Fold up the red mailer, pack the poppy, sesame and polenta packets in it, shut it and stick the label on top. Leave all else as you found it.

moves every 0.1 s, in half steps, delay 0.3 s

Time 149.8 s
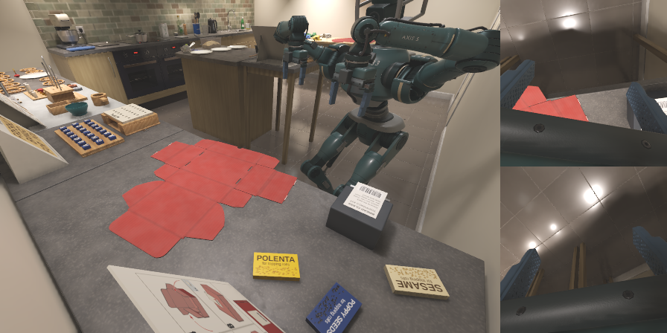C535 R550569515500600500547500412110e545526589 L578567424500600500547500412110e651525412

hold
R500494500 L500494500
R500482500e500482500 L500482500e500482500
R500472500e500468500 L500472500e500468500
R500472500e500468500 L500472500e500468500
R500482500e500482500 L500484500e500482500
L500494500
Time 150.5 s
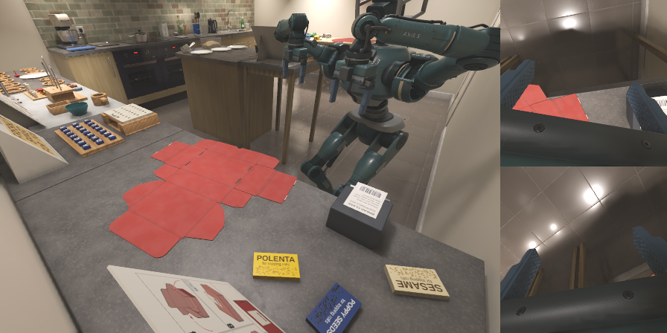C535 R550565515500600500547500412110e545523589 L578563424500600500547500412110e651521412

R500500500
hold
hold
hold
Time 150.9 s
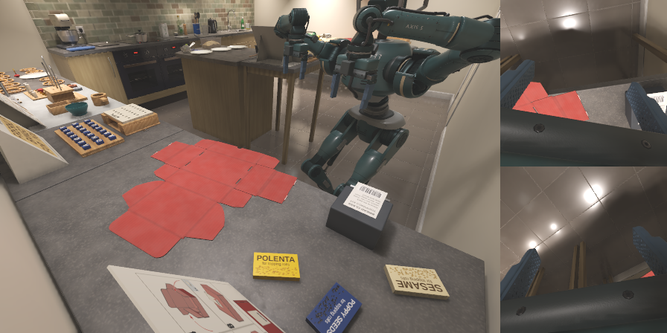C535 R550563515500600500547500412110e545521589 L578561424500600500547500412110e651519412

B501499501
B505496504
B510492508
B516488512
B520485515
B525482519
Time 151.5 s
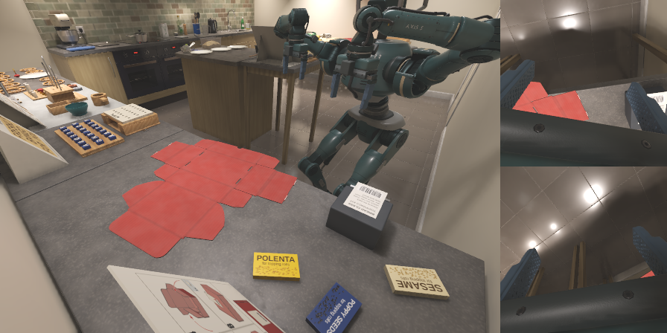C535 R549563515500600500548500412110e542521589 L577561424499600500548500412110e650519412

B529478523
B534475526
B537472528
B541470531
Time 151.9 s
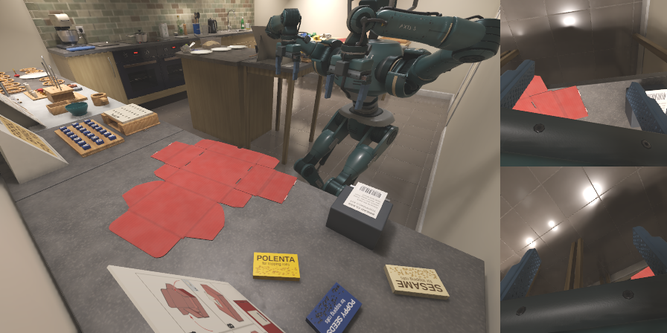C535 R538563511500600500552500415110e526521584 L571561422499600500552500415110e644519414

B544468533
B546467535
B548466537
B550464538
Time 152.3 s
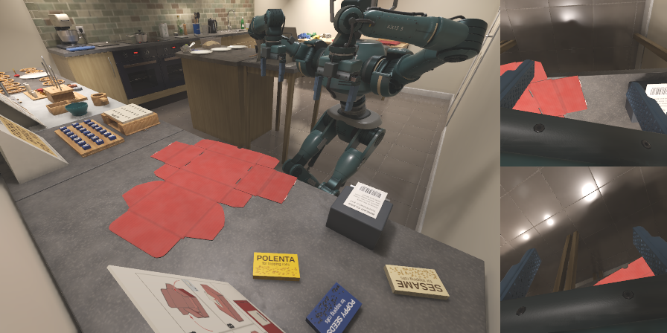C535 R520563504500600500559500420110e501521575 L561561418499600500560500420110e633519417

B551463539
B551463539
B551463539
B550464539
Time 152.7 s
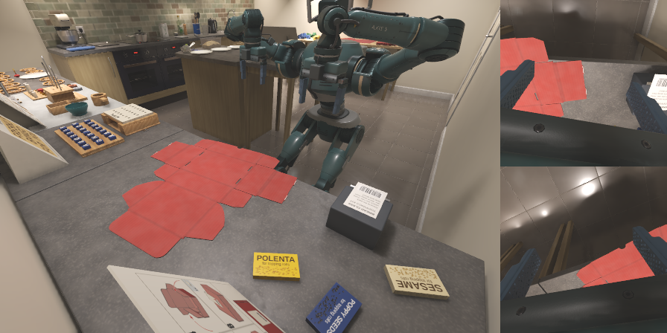C535 R501563494500600500567500426110e478521565 L551561413499600500567500426110e624519418

B549465538
B548466536
B546467534
B543468533
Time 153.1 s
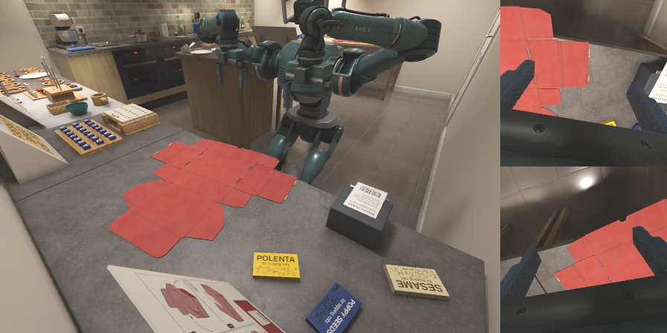C535 R478563478500600500576500435110e442521543 L537561404500600500576500435110e608519419

B539471531
B536473528
B532476524
B528479521
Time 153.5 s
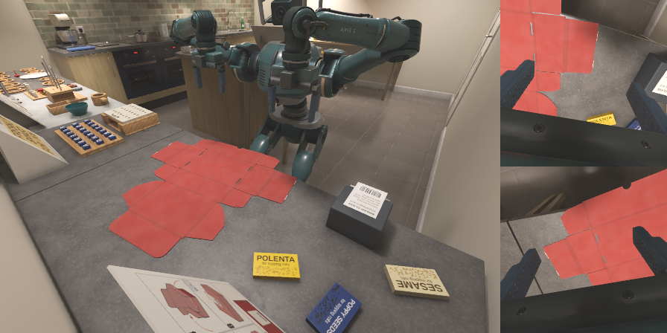C535 R462563465500600500582500442110e424521529 L528561397500600500582500443110e599519418

B523483518
B519486515
B514490511
B509493507
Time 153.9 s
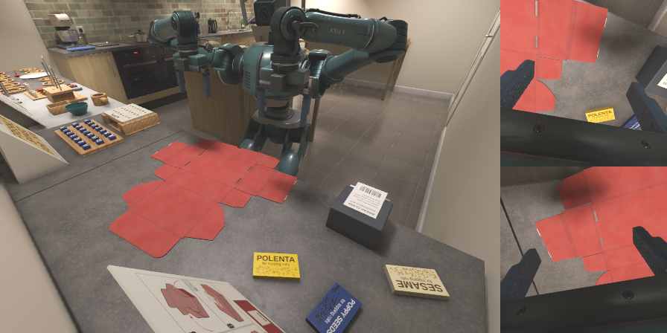C535 R450563453500600500586500449110e405521512 L521561390500600500586500450110e589519417

hold
hold
hold
hold
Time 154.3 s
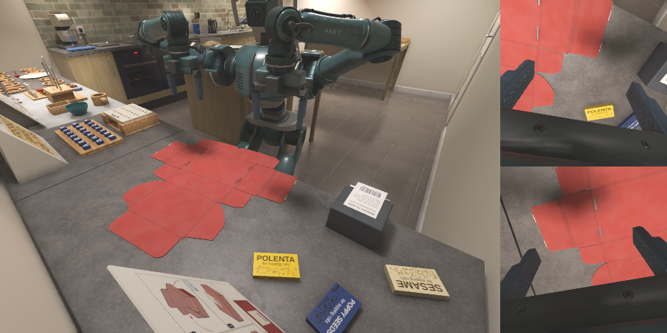C535 R446563448500600500588500452110e401521507 L519561387500600500588500452110e587519416

hold
hold
R470536501500500498497 L514538505500500502497
R438574503498500498493 L527578511502500502493
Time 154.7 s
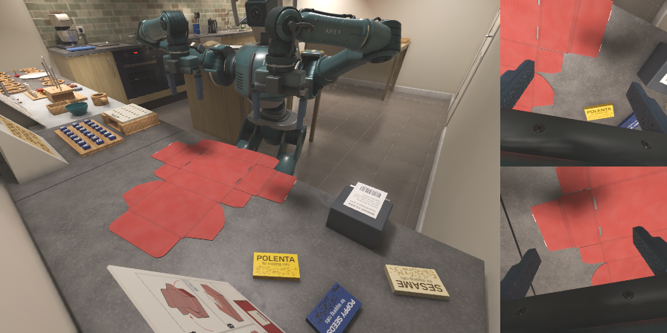C535 R446563448500600500588500452110e401521507 L519561387500600500588500452110e587519416

R424592503498500498500 L533596513502500502500
R426588505498500498497 L533594513502500504497e544540502
R428588505498500496500 L533594513502500504500e542538506
R432582505 L529586513502500504500
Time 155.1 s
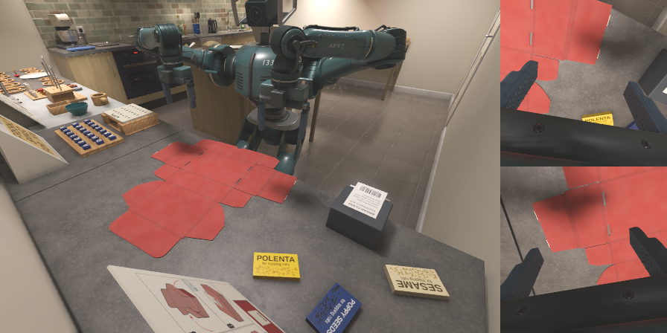C535 R435576448502600499588498452103e395529512 L523574389499600501588502452103e593526416

R456552502 L518552507
Re496502508 L508518502
hold
hold
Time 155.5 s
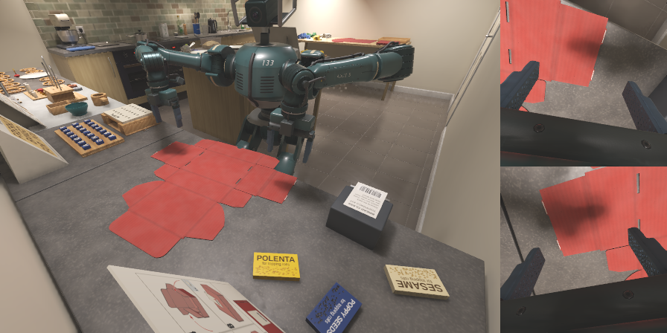C535 R422592449504600499587496452100e390539519 L529591391496600502588504452100e601533417

R500500500500498500500
L500498500
hold
L500498500
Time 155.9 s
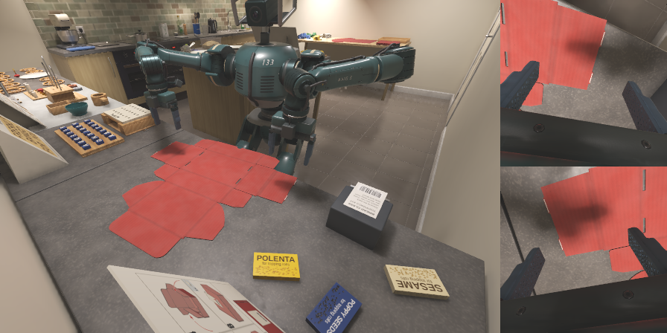C535 R422592449504600498588496452100e390538519 L529592391496600502588504452100e601533417

hold
hold
R490546500500502500500 L486544497
R480590499 L474588495
R478604499 L472602497500502500500
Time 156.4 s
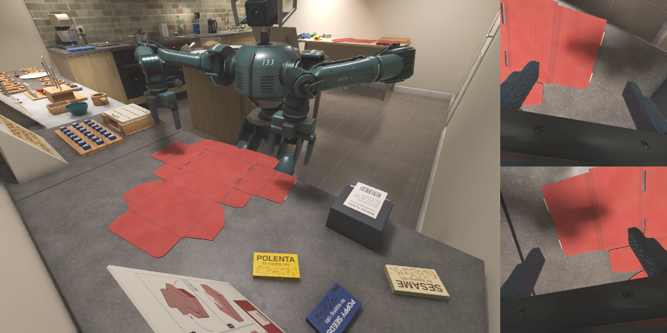C535 R422592449504600498588496453100e390538519 L529591391496600502588504452100e601533417

R486590499e496530498 L480590499e473522481
R494570500 L490572500e479516487
R498554500 L498554500
R500538500 L500536500
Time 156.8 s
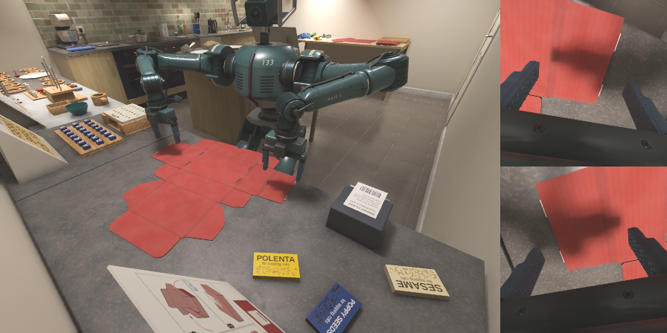C535 R418609449504600498587496452100e389544520 L525608390497600502587504452100e597537413

R500524500 L500524500
L500512500
R500510500 L500512500
hold
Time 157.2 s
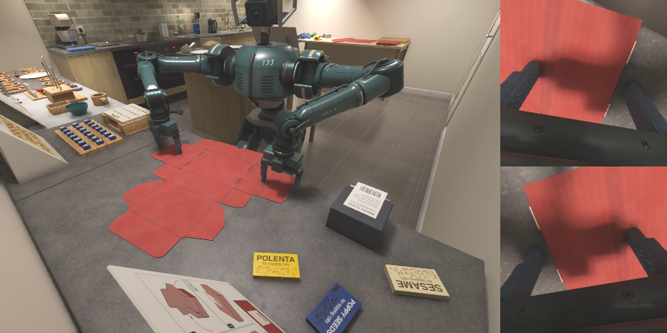C535 R418619449504600498587496452100e389548519 L524619390496600501587504451100e594541411

hold
R506508496 L494508504
R512506493 L488506507
R518506489 L482504511
R518502489 L482500511
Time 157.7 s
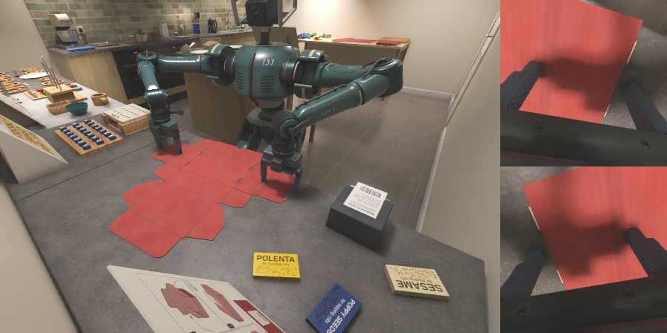C535 R418619449503600498588497452100e389549518 L524619390498600501587502452100e593540411

R514494491 L486492509
R510484496 L492482504
R508472496 L494472504
R510466496 L490466504
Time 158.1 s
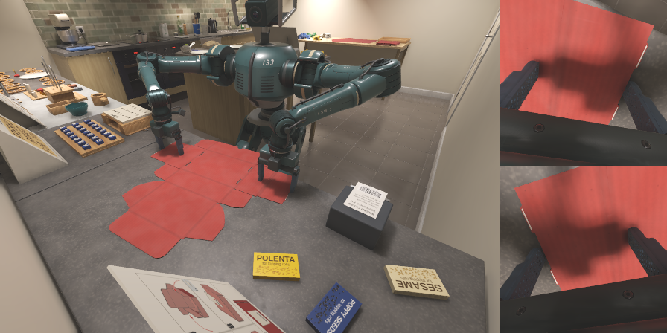C535 R420619447503600499587497452101e389548516 L521618391497600501588503452101e591540410

R514462491 L486462507
R520460489498500498500 L480460511
R525460487 L475462515e486478501
R524468489 L477468513
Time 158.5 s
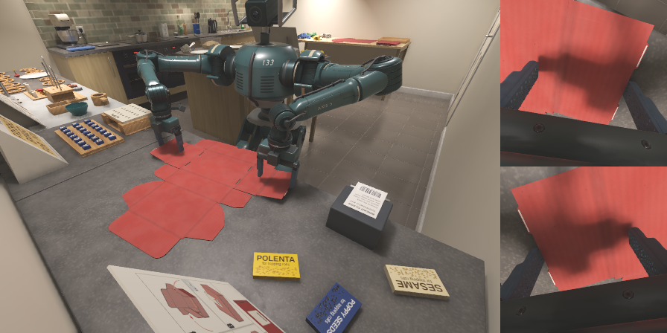C535 R421614447503600499587497451101e389547516 L521613392497600501588503452101e592539411

R500486500 L500486500
R475506513e491500528 L525506487
R469524517 L533524482
R477536515 L525536487
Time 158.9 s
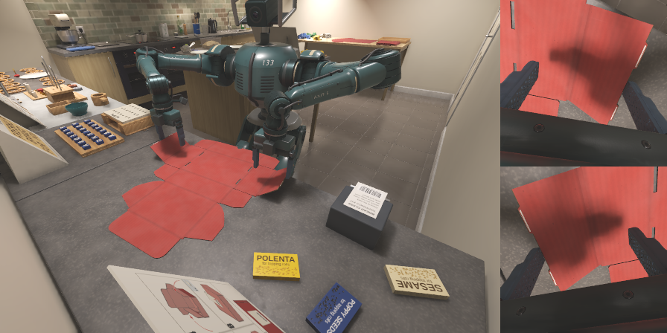C535 R424606445502600498587497451100e390544514 L517606393497600501588503452101e590535411

R490546506 L510546494
R500544500 L498544502
R514524493496500502500 L486522509496500502500
R523498487488500507500 L477498513490500506500
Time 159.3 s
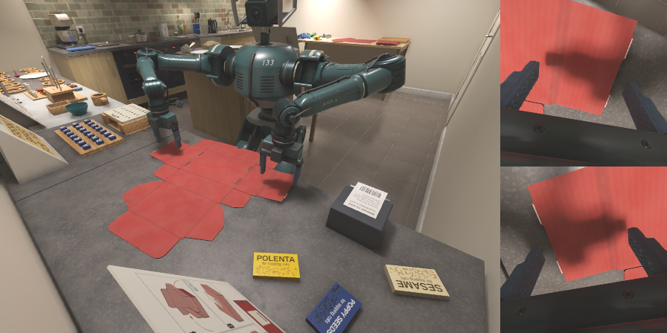C535 R419612449504600498587496451100e389545519 L523612390496600502587504451100e594538412

R525476485480502511500 L475478515482500511500
R527466485474502511500 L473466515477500515500e515480511
R525464485473502515500 L475464513473498517500
R525468485471502515487 L475466515471498517487
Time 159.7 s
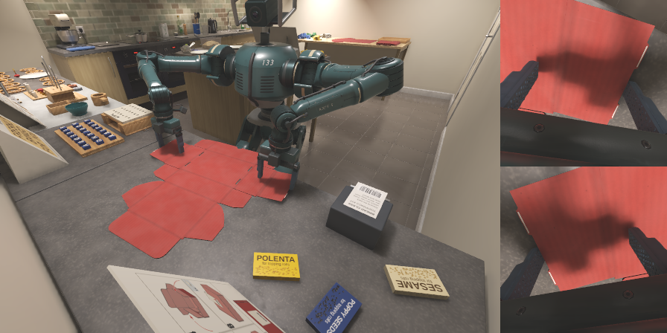C535 R423615446499600490587496451100e389547518 L519614393492600494587504451100e594539411

R523474487471500515500 L479476513471498515500
R516484491473500517473e500492502 L484484509471498515473
R508492496477500515500e498494506 L490492504475500513500
R504496498480500511476e500500504 L498498502480500511476
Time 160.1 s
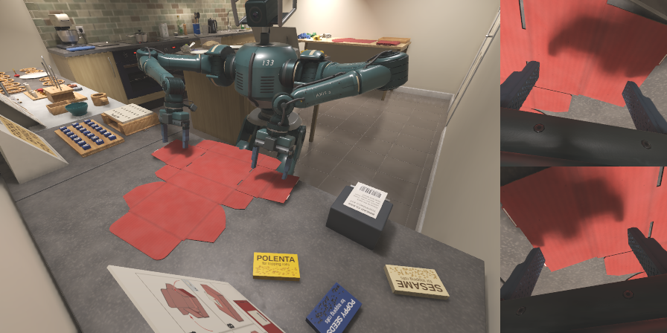C535 R428608443488594470587496451090e389544519 L514607395481594473587504452090e597536414

R500500500482502511500 L500500500482500509500
R498502502484502511478 L502500498482500507478
R494502500484500511500 L504502496482500507500
R490502498483500513479 L504502492482500509479
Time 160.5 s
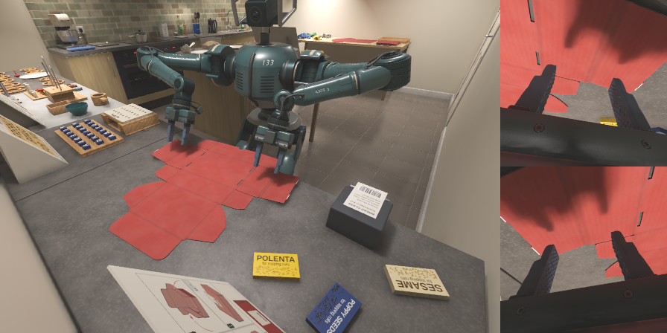C535 R429607443478587456587497451057e389544520 L513606396473587458587503451057e599537415

R488502499483500513500 L504502490482500509500
R488500499483500513479 L503502488480500509479e514530503
R488500499483500513500 L506502490480498509500e514532503
R490502498484500511500 L506500490482498509500
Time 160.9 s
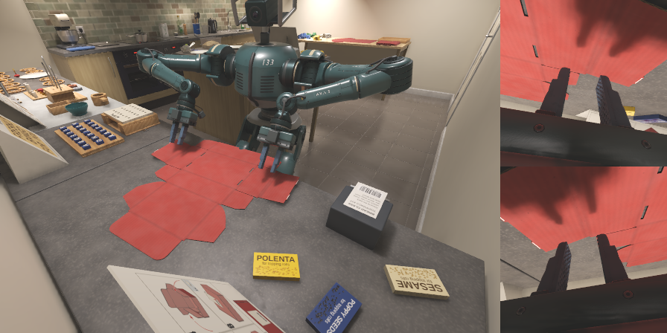C535 R427607443471578445587499451027e388547521 L514606394469579447587502451027e602541415

R492500498490500506500 L502500494488500505500
hold
R500500500 L500500500
R500502500500500500488 L500498500500500500488
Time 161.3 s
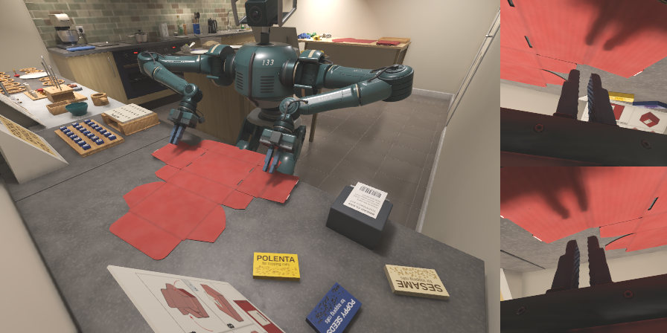C535 R425607442465570438587500451012e388549522 L515607392465570438588500452012e604545416

hold
R500500500
hold
hold
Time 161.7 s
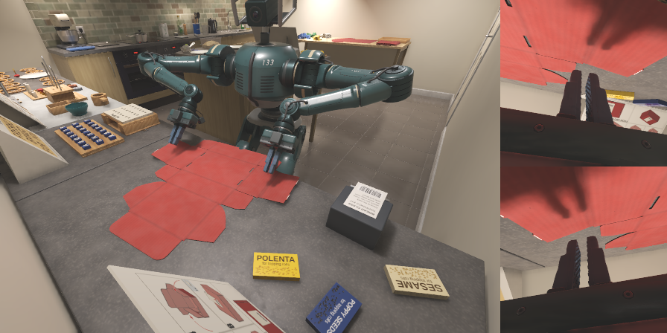C535 R425607442465569437587500451005e388549523 L515607392465569437587500452003e604546416

hold
hold
L500502500
L500504498
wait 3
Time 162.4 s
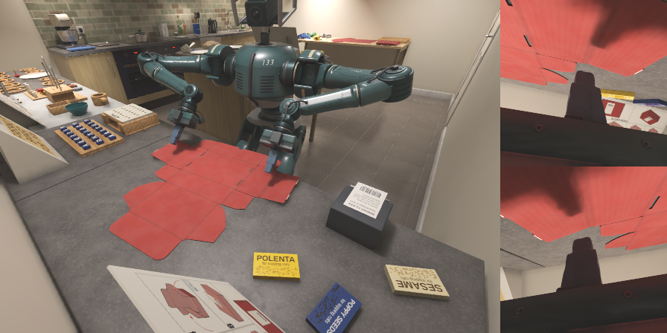C535 R425607442465569437587500451000e388549523 L515607392465569437587500452000e604546416

R500490502514500491514 L502490502514500493514
R500478502527500483529 L504478502527500485529
R502472504531500481500 L502470504533500482500
R504472504531500481534 L502472504535500482530
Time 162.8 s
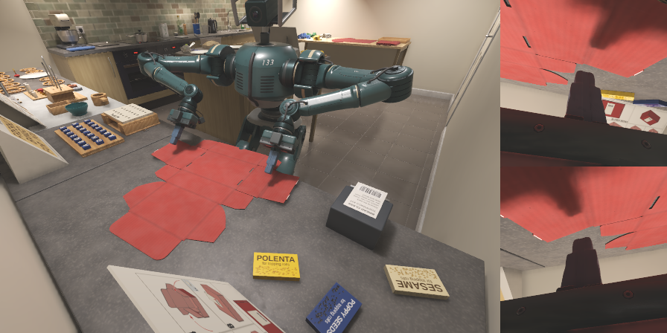C535 R425607443467573440587500451000e388548523 L515606392466572440587500452004e604545416

R502472504533500480500 L504474504533500484500
R500472506531500481531 L504474504533500484526
R498474508529500481500 L506474502531500485500
R496476508529500481527 L508474502531502485522e480476497
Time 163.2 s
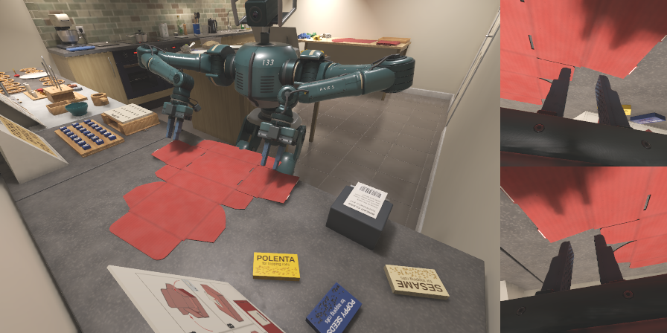C535 R425600443478589459587499451035e389541523 L515600393476589460587502452040e602538416

R492480508527498483500e506484492 L512478497527502487500e484480497
R488480511523498485523 L516482495525500487520
R483484515521500487500 L522484491524500489500
R477488515519500487520 L523488487522500489520
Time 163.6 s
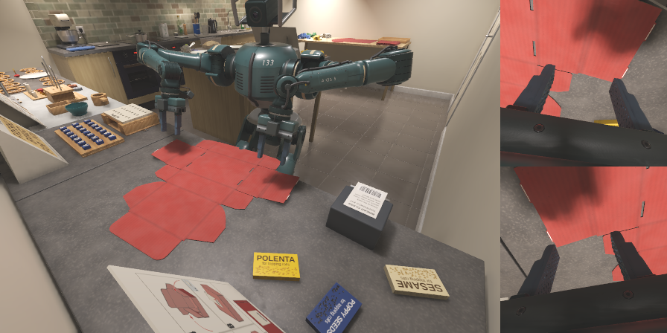C535 R425596445490597476587497451067e389539521 L517595393485597479587503451070e599534415

R473490515518500489500 L525490485518500491500
R475492515518500491500 L525492487516500491500
R484496509512500493500 L518494491510500494500
hold
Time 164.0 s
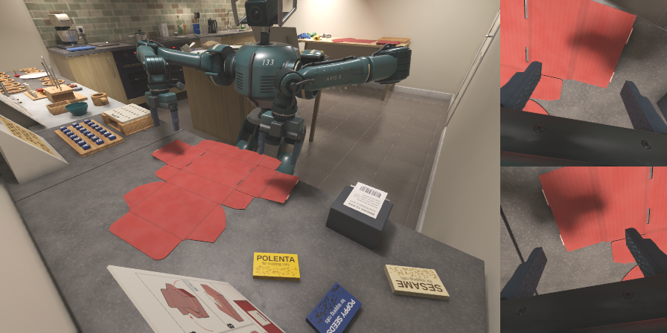C535 R420592448501600493587496451100e390537521 L522592391494600497587504451100e597533415

hold
L500500500500500500500
R500500500
L500508500
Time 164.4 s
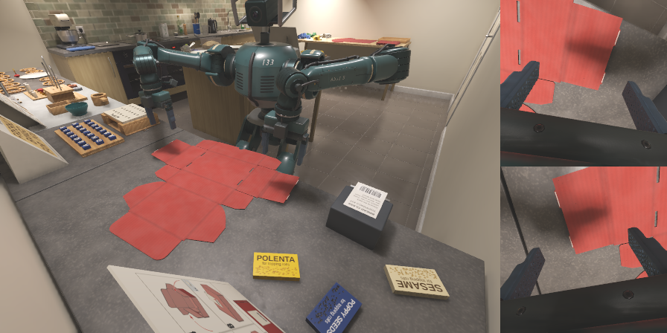C535 R418591449504600498587495451100e390538521 L524591390496600502587504452100e597533414

L500548500
L498588500e494524490
L498598502e494526490
L498586502e494526490
L500568502
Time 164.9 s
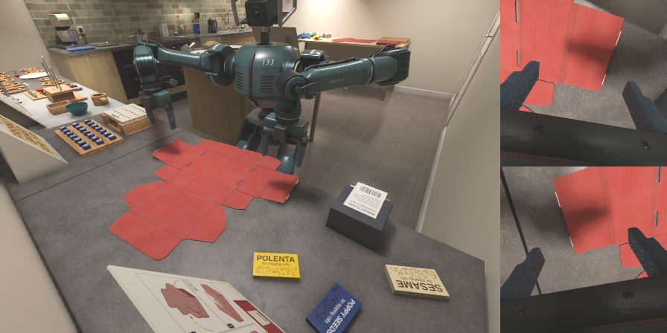C535 R418591449504600498587496451100e390538521 L524595390496600502587504451100e596535414

L500552500
L500534500
L500522500
L500512500
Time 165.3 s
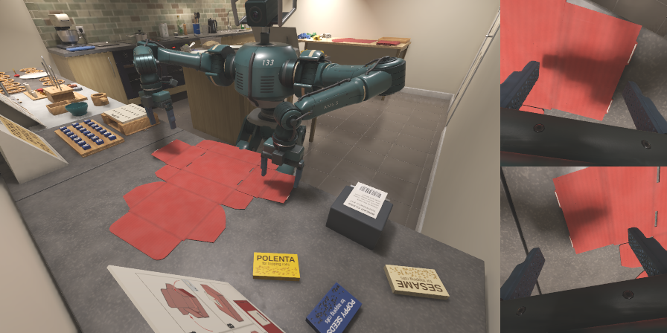C535 R418591449504600498587496451100e390538521 L524614390497600502587504452100e595540412

hold
hold
L494504504
L488504507
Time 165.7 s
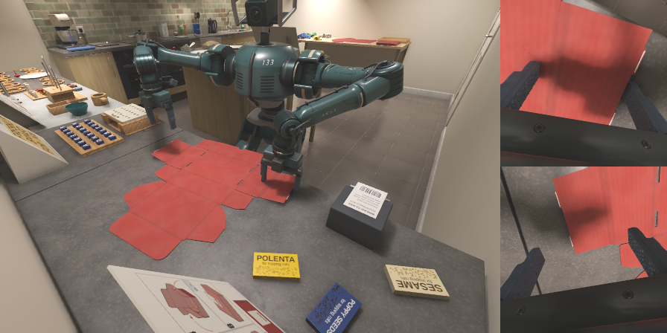C535 R418591449504600498587496451100e390538521 L524619390497600501587503452100e594542411

L482504511
L482502511
L488494509
L492484506
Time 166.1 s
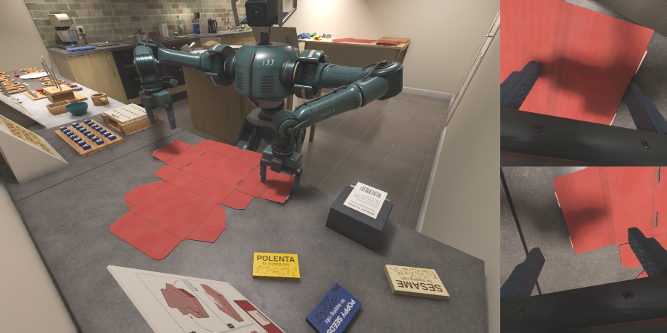C535 R418591449504600498587496451100e390538521 L523619390498600501588503452100e593542411

L494474502
L494468502
L492464504e500480504
L486462507
